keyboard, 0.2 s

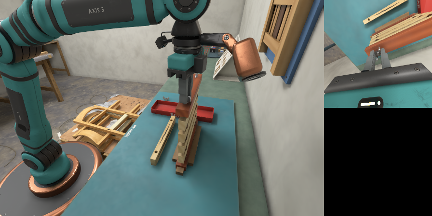R 55 211 383, 0 100 0, 52 0 85, 17. Camera 1270, -2 54 84, 100 4 0

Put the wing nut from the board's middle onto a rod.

> e23 x16
